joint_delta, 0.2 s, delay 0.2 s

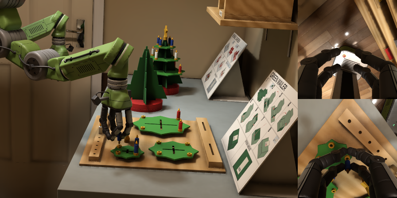R joints 64 4 56 51 122 146 -45, 290 -620 72, 1 2 -100, -22 98 1, 0, tips 18 -7 146, 18 6 146, -18 13 147, -18 -12 147. L joints 0 -31 79 64 121 146 -129, 440 199 63, -1 0 -100, 35 -94 0, 26, tips 18 21 146, 18 -21 147, -18 -21 147, -18 21 147. Torso joints 681. Base. Camera -411 -1868 578, 53 81 -26, 84 -53 6

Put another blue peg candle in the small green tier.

R505505474510525481513501t500502499i500497499m500493498r500506498 L500500500500500500500501t500499500i500500500m500500500r500500500 B500500500
